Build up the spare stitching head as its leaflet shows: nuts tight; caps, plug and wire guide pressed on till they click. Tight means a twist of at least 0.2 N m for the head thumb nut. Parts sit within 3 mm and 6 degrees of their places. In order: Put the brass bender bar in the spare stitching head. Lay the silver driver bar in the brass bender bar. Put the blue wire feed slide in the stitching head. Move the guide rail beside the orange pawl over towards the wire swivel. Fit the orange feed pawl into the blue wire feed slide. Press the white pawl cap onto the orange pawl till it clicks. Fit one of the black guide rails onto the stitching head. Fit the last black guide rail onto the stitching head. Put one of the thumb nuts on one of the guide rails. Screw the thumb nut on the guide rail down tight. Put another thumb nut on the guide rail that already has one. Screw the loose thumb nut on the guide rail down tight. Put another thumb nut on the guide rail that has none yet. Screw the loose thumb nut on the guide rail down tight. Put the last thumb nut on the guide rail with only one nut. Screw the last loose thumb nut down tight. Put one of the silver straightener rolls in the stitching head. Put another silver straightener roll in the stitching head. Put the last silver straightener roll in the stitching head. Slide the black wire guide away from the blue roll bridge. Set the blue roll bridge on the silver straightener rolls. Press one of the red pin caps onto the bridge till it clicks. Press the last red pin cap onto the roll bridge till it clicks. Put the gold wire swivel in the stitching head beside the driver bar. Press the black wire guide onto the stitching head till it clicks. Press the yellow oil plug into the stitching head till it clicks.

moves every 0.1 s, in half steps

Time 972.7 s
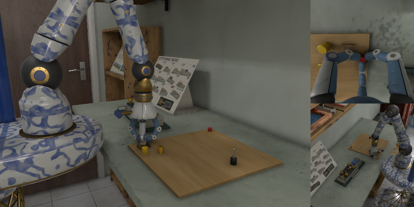C514 R492580454499600500507500600013t500487633i513508633m487507633e461442443

Rt500504496i493496494m507496494
Rt500506495i491495493m509495493
Rt500505497i493496496m506497496
Rt500503498i495497497m505498497
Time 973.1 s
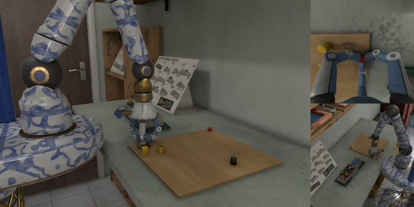C514 R492580454499600500507500600011t500487631i512507631m488507631e461442443

R500498500m505498498
R500490500
R500482503
R500472520500496500500
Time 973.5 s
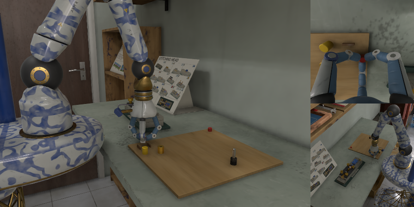C514 R492578454499600500507500600011t500487632i512507632m488507632e459441443

R502464543500492500500
R505460571500484500500
R507462590500476500500
R506466600500470500500
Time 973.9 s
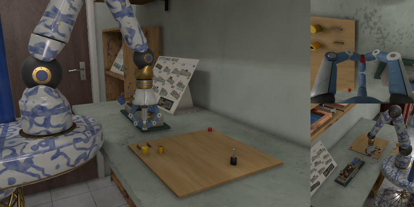C514 R493570468499600499496501600011t500487632i512507632m488507632e453439446

R507466604500466500500t500504498i494495496m506497496
R507466607502466499500i495496496
R507468604502468499500i494496496
R506472595500474500500t500505497i493496495m507496495
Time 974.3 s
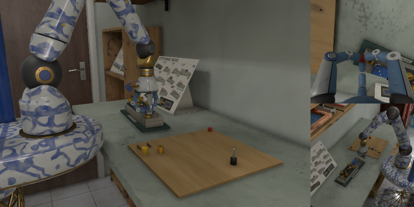C514 R494563490500600499472501596011t500487632i513507631m488507632e453440452

R505476584501478502500i492495495
R503482565503484500500t500504498i494496496m506497496
R502492540502492499500i495497497m505498497
R501500522t500503498
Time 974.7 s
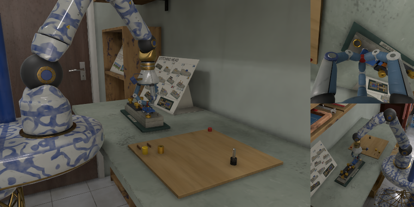C514 R495559504499600499461501592011t500487632i512507631m488506631e455443457

R502506509
hold
hold
hold
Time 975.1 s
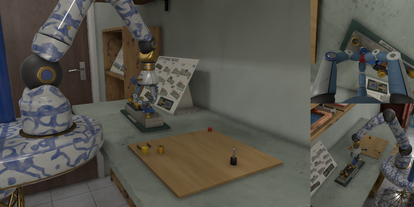C514 R495560505500600499461500592011t500487632i513507632m488507631e456443458

R497506500503498500500
R496514501
R496514501
R497510500
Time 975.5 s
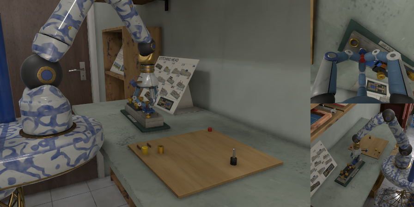C514 R495563506499600501460499592011t500487632i513507632m488507631e456444458

R499510498
R502510499
R500506500
R500502500
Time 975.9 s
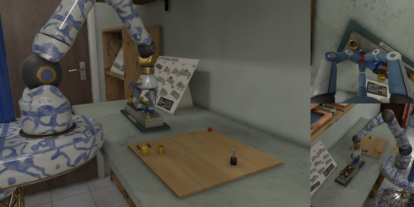C514 R494564505499600501460499592011t500487632i513507632m488507631e457445459

hold
hold
R500504500t500506497i492495495m508495495
R500508500t500509495i488493492m511493492
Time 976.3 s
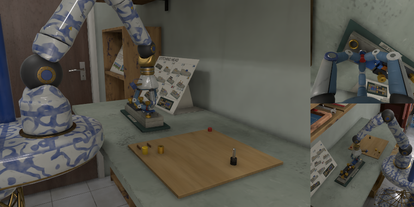C514 R494565505500600501460499592011t500487632i513507631m489506631e457445459

R500508500t500509494i488493491e499502508
R499508498t500509494i487493491m512493491
R499512498t500511493i486492489m514492489
R500514500t500512492i484491488m516491487
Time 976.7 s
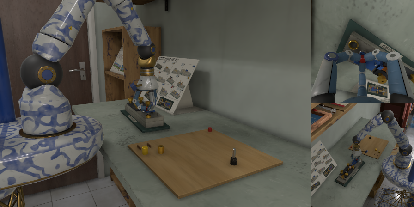C514 R494566505500600501460499592010t500488631i512507631m488507631e457445460

Ri483490487
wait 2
R500504500
R499498498
R499494498
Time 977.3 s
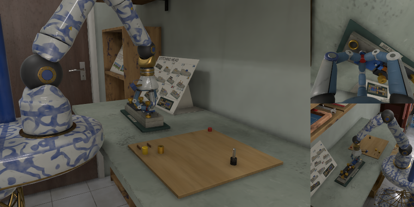C514 R494566505500600501460499592010t500488631i512507631m488507631e457445460

R500494500t500511493i485491489m515491489
R500494500t500512492i484491487m516491487
Rt500512491i483490486m517490485
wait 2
R500498500t500507496i491495494m509495493
R500500500t500501500i499500500m501500500
Rt500499500i501500500m499500500
Rt500498500i501501500m498501500
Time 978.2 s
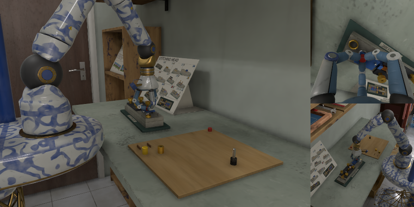C514 R494565505500600501460499592013t500486633i514507632m487507632e457445460

Rt500498499i501501499
Rt500497500i502501500m498501500
Rt500496500i503502500m497502500
Rt500497500
Rt500497500i501501500
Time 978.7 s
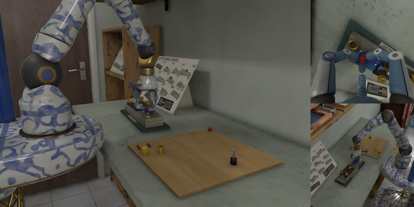C514 R494565505500600501460499592020t500482632i516509632m484509632e457445460

hold
hold
hold
R500480500
R508462497t500498500i502501500m498502500
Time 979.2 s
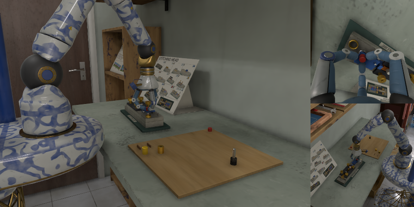C514 R495564505500600501460499592022t500481632i516509632m484509632e456444459

R534460485500504500500
R565472474500508500500
R588492467500510500500
R595512464498512501500
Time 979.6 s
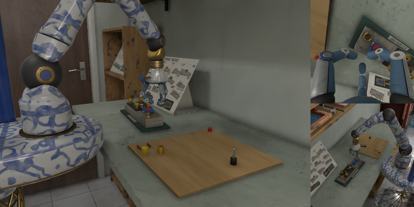C514 R506558501500600501464499593026t500479632i518510632m482511632e459444456

R597524463498514501500
R597526463500514500500
R597526463502514499500
R594528463499516498500
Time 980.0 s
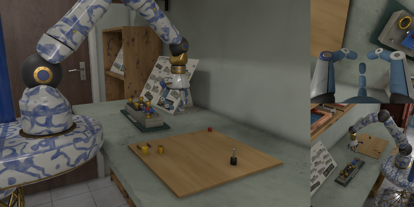C514 R527563493498600501474499597026t500479632i518510632m482511632e472453456

R597528463499514498500
R595526464499512498500
R585526467500512497500
R573524471500510497500
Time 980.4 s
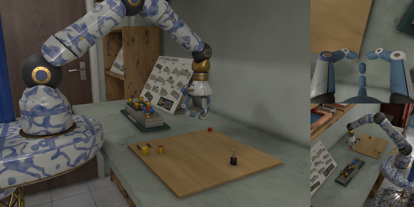C514 R547569485498600500483500599026t500479632i518510632m482511632e484464455

R555518480
R535514487
R516512495500502497500
R506510498
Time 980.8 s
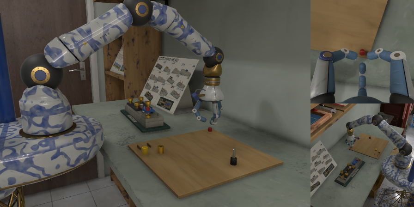C514 R555573482498600500486500599026t500479632i518510632m482511632e489471454

R500504500500500500500
R500500500
hold
hold
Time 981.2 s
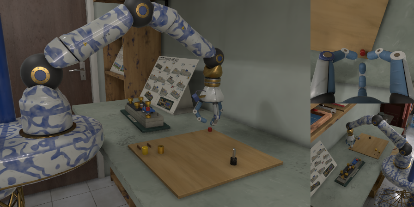C514 R555574482498600500486500599026t500479632i518510632m482511632e489472454

R500508503
R501516504
R501524504
R501526502
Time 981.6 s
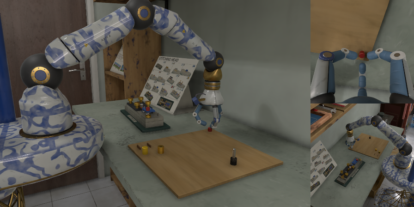C514 R555578483498600500486500599026t500479632i518510632m482511632e490473455

R500520500
R500514500500500497500t500503500i498499500m502498500
R500510500t500505500i496498500m504497500
R500506500t500505500
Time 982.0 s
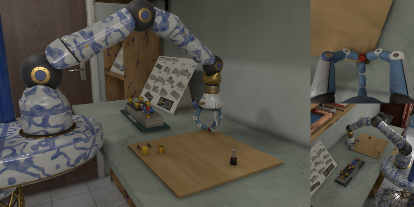C514 R555580483499600500486500599021t500482632i516509632m484509632e491475455

R500504500t500504500i496498500m504498500
Rt500503500i496498500m504498500
Rt500503500i496498500m504498500
Rt500504500i496498500m504498500
Rt500500499i499499499m501499499
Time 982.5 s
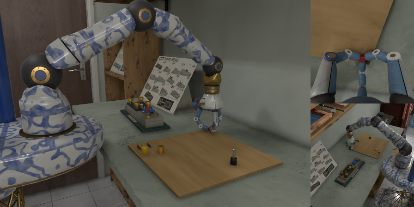C514 R556581483500600500486500599013t500486633i513507633m487507633e491475455

Rt500502498i495497496m505497496
Rt500504496i492495494m508495494
Rt500506496i492495494m509495494
Ri492496495m508496495
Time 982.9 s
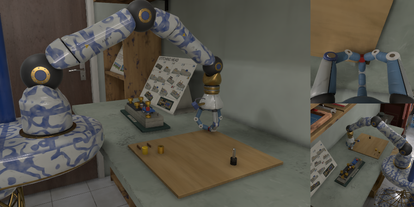C514 R555581483500600500486500599011t500486632i512506632m488506632e491475455

hold
R500498500t500505497
R500490500
R496482501
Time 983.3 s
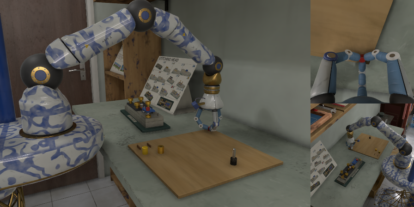C514 R556580483500600500486500599011t500486631i512506632m488506632e491475455

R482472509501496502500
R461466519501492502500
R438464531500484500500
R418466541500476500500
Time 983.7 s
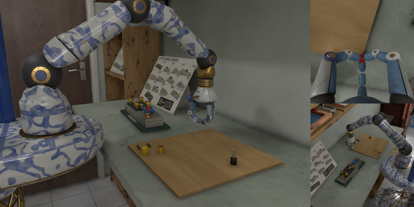C514 R548574487500600501480499598011t500486631i512506632m488506632e486467456

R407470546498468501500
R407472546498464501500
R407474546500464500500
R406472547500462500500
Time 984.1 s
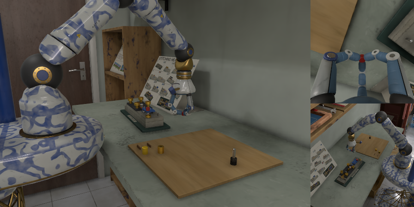C514 R528567496500600500457500590011t500486631i512506632m489507632e475456457

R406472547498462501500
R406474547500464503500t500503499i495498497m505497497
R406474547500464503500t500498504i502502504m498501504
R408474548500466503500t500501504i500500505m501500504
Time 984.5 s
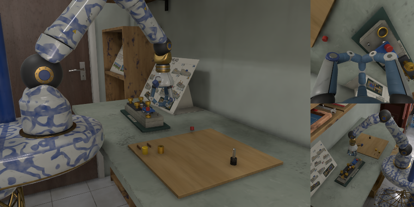C514 R508562507500600500434500575000t500490630i507503629m493503629e464448458

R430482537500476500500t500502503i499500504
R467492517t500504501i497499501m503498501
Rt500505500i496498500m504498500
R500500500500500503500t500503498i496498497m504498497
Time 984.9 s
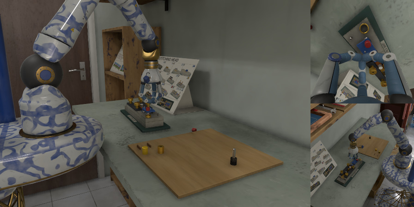C514 R499559511500600500426500567000t500492634i507504634m493504634e460446459

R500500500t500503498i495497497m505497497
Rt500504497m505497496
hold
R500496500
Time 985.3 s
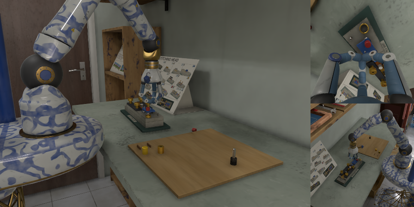C514 R499559511499600500426500567000t500492634i507504634m494504634e460446459

R500492500
R500492500
hold
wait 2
Rt500499502i499500501m501499501
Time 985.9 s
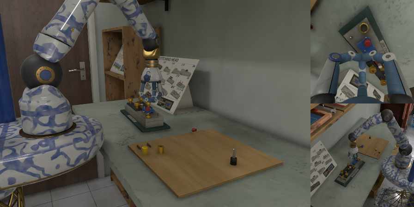C514 R499558512499600500426500567000t500492634i507504634m494504634e460446459

Rt500480512i513508511m486508511
Rt500451517i540524517m459523517
Rt500437512i556533513m444532513
Ri546527504m454527504
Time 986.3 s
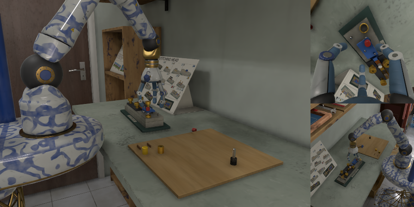C514 R499558512499600500426500567099t500440651i548528652m452528652e460446459

Rt500469496i529516496m471517496
Rt500485496i516509495m484509495
Ri509505497m491505497
Rt500496498
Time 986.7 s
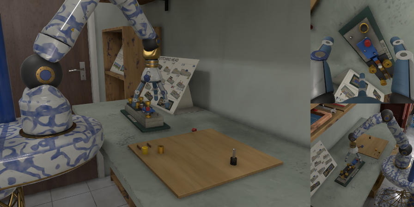C514 R499558512499600500426500567142t500418647i570540647m430540647e460446459

Rt500501499i500500499m500500499
R500494500t500512500i495497500m506497500
R500488500t500515500i490494500m510494500
R500480500i490494500m510494500
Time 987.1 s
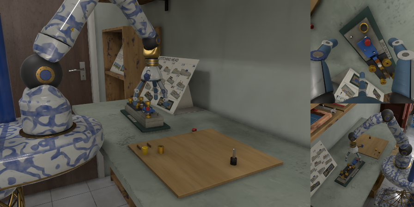C514 R499556512500600500426500567127t500430647i563536647m437536647e459445458

R502474499t500507500i491495500m509495500
R511476492500506500500t500504500i491495499m509495499
R525482484500516500500t500504500i491495499m509495499
R536494478500522500500t500505500i491495500m510494500
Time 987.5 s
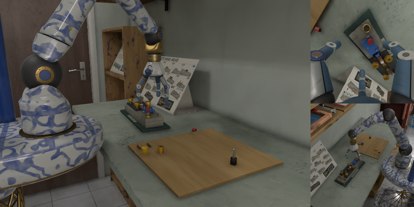C514 R503552509500600500431500573106t500437647i552530646m448530646e458444456

R539506476500526500500t500507500i489494500m511494500
R542514476500528500500t500508500i489494500m511494500
R544518475500532500500t500508500i490494500m510494500
R541522475500534500500t500508500i490494500m510494500
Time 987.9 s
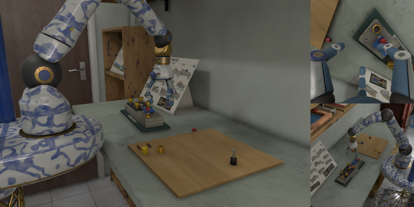C514 R512555504499600500449500586082t500446647i541524647m460523646e462446456

R541522475500536500500t500508500i490494500m510494500
R539524476500536500500t500508500i490494500m510494500
R541522478500536500500t500510500i490494500m510494500
R541524475500536500500t500512500i491495500m509495500
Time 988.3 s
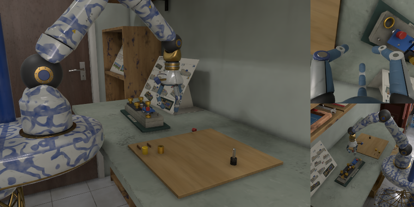C514 R520560499499600500474500596057t500456647i529517647m471516647e467450457

R541522475500536500500t500512500i496498500m504498500
R539522476500534500500t500512500i496498500m503498500
R541522478500534500500t500504499i494497498m506497498
R539524476499532498500t500501500i499500500m501500500
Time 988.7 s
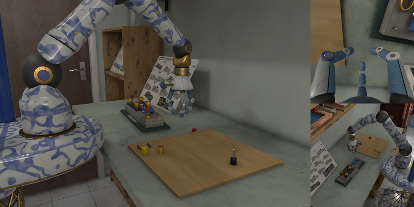C514 R529565494498600500499500600041t500468646i523514646m477513646e473454458

R536522478499528498500t500504500i500499500m500500501
R531518482500522500500t500511497i490494496m510494496
R527516485500518500500t500501500i501500500m499500500
R522514486502514499500t500500501i502501501
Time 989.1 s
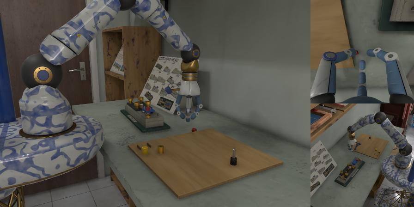C514 R535570490498600500515501599032t500473645i520511645m481511645e477459458

R516512491502510499500
R512510493499506498500
R509508496499504498500t500501500
R505506496
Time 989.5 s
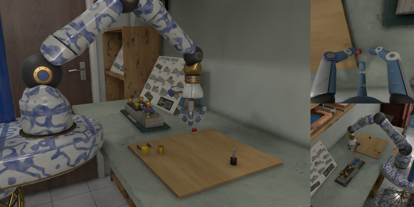C514 R538572489499600500519501598039t500472647i524514647m476514646e479460458

R502504496
R502504499
R500504500
R500504500
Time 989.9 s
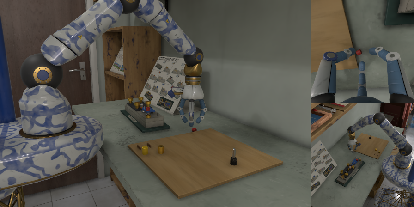C514 R538573488499600500519500598039t500472647i524514647m476514646e479461458

hold
hold
R500502500t500502500i499500500
R500504500t500507500i494497500m505497501
R502508499t500513500i489494500m509495501
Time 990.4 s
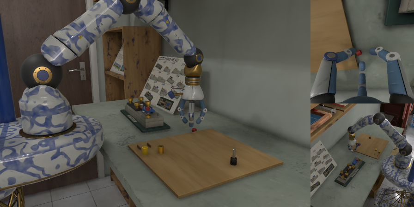C514 R538573488499600500519500598037t500474647i523513647m476513646e480461459

R502508499t500512500m510494500
R502508499t500506500i495497500m505497500
R500506500t500504500i495497500m506497500
R502506499501498502500t500504498i496497498m505498498
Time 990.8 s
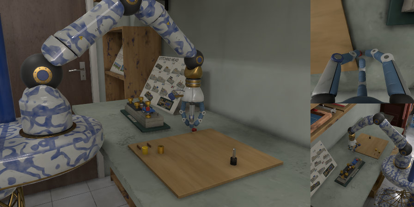C514 R538575488499600500519501598016t500485647i514508647m485509647e481462459

R503506500t500510496i489493494m511494494
R503506500t500500499i499499500m502499500
R500508500t500497501
R500508500t500495502m496502503
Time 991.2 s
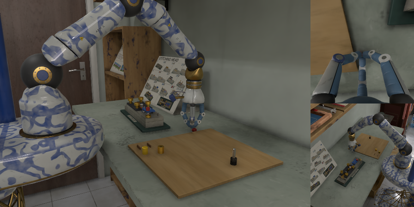C514 R539577488498600500518500598006t500489645i510505645m490506646e482464459

R500506500
R500506500
R500506500
R500506500
